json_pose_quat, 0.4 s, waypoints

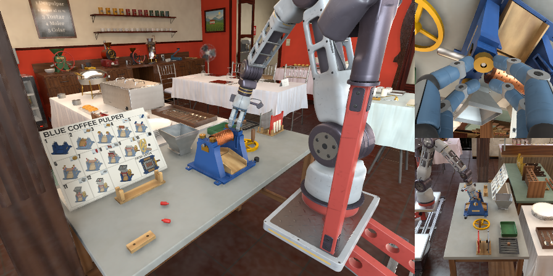R 762 -105 182, 22 12 -97, -46 89 1, 22, tips 18 -19 146, 18 19 146, -18 15 145, -18 -14 145. Base. Camera 107 699 550, 67 -64 -38, -70 -71 -3
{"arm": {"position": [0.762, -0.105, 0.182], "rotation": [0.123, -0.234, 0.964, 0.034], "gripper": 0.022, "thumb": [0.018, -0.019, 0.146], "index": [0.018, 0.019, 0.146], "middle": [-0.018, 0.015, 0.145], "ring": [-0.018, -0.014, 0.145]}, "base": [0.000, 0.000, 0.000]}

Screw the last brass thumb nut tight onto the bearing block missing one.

{"arm": {"position": [0.764, -0.116, 0.182], "rotation": [0.127, 0.100, 0.987, -0.010], "gripper": 0.004, "thumb": [0.018, 0.002, 0.137], "index": [0.018, -0.011, 0.132], "middle": [-0.018, -0.009, 0.134], "ring": [-0.018, 0.010, 0.133]}}
